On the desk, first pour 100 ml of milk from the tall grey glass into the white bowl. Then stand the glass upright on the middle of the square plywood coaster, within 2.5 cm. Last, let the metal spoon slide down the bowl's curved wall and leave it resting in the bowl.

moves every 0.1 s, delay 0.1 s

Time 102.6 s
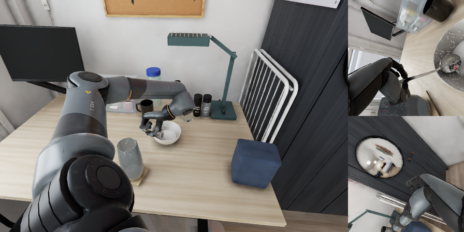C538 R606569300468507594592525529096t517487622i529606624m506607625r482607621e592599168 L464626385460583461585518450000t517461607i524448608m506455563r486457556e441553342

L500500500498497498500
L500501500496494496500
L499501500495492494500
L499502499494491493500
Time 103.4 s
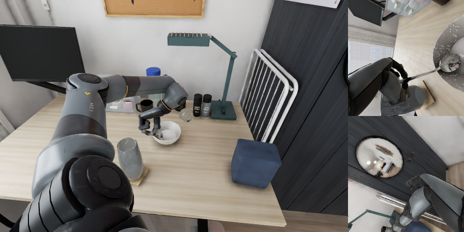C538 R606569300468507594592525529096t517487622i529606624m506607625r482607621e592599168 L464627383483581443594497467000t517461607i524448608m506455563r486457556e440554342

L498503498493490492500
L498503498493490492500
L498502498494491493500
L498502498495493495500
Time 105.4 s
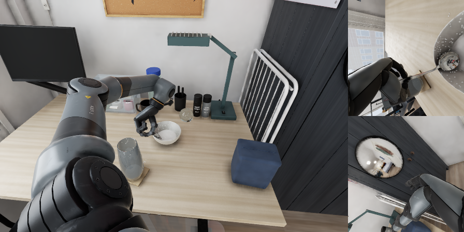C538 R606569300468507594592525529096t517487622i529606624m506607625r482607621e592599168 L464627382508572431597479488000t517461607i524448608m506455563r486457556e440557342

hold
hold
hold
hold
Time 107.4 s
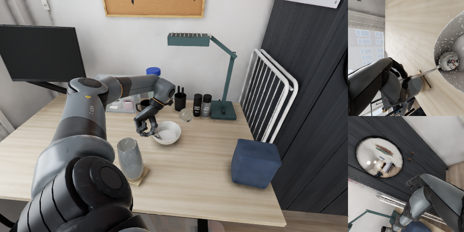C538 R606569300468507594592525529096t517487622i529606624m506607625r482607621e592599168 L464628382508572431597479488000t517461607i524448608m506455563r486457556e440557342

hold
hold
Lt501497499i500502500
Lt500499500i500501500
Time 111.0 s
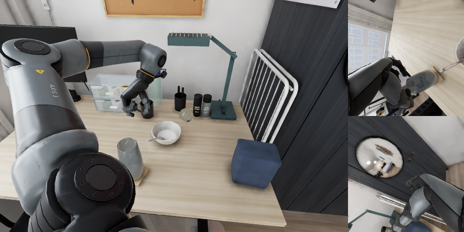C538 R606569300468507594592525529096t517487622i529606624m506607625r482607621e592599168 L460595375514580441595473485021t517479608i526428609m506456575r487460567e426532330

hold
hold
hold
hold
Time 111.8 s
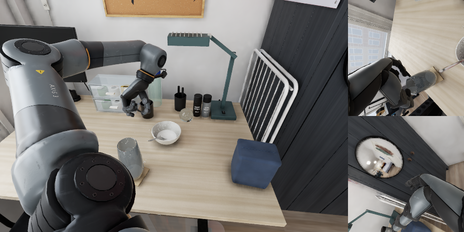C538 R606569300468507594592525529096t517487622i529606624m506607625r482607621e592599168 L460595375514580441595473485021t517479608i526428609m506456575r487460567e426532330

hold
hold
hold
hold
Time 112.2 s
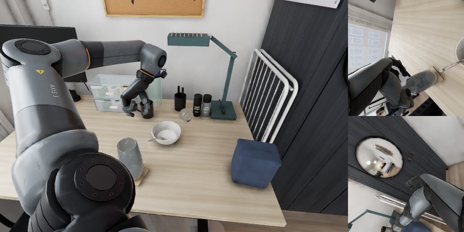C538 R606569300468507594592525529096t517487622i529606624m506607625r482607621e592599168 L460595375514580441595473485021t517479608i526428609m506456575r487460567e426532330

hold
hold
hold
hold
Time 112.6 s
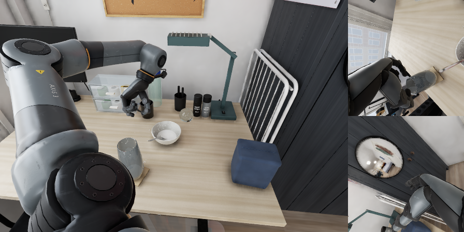C538 R606569300468507594592525529096t517487622i529606624m506607625r482607621e592599168 L460595375514580441595473485021t517479608i526428609m506456575r487460567e426532330

hold
hold
hold
hold
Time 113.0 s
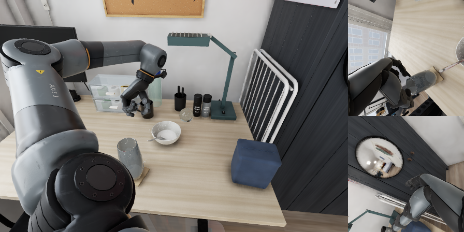C538 R606569300468507594592525529096t517487622i529606624m506607625r482607621e592599168 L460595375514580441595473485021t517479608i526428609m506456575r487460567e426532330

hold
hold
hold
hold
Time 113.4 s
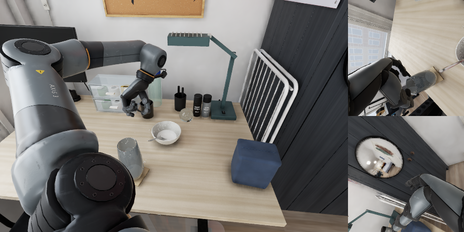C538 R606569300468507594592525529096t517487622i529606624m506607625r482607621e592599168 L460595375514580441595473485021t517479608i526428609m506456575r487460567e426532330

hold
hold
hold
hold
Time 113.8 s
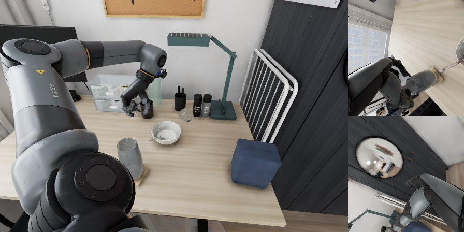C538 R606569300468507594592525529096t517487622i529606624m506607625r482607621e592599168 L460595375514580441595473485021t517479608i526428609m506456575r487460567e426532330

hold
hold
hold
hold
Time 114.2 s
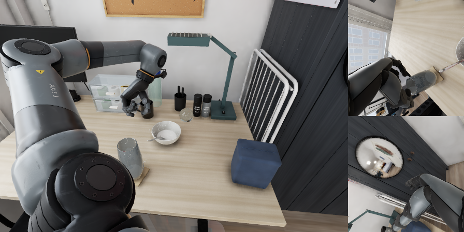C538 R606569300468507594592525529096t517487622i529606624m506607625r482607621e592599168 L460595375514580441595473485021t517479608i526428609m506456575r487460567e426532330

hold
hold
hold
hold
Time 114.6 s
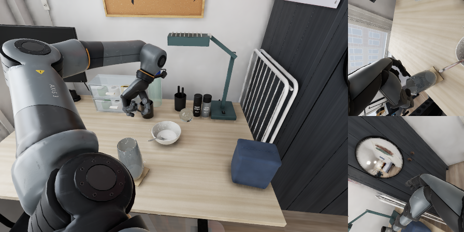C538 R606569300468507594592525529096t517487622i529606624m506607625r482607621e592599168 L460595375514580441595473485021t517479608i526428609m506456575r487460567e426532330

hold
hold
hold
hold
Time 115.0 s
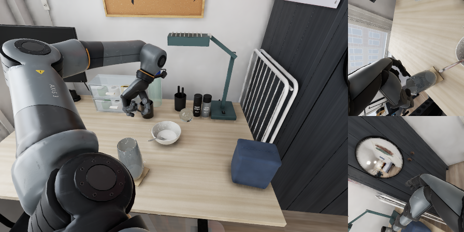C538 R606569300468507594592525529096t517487622i529606624m506607625r482607621e592599168 L460595375514580441595473485021t517479608i526428609m506456575r487460567e426532330

hold
hold
hold
hold
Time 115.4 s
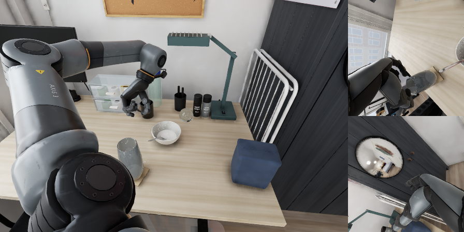C538 R606569300468507594592525529096t517487622i529606624m506607625r482607621e592599168 L460595375514580441595473485021t517479608i526428609m506456575r487460567e426532330

done
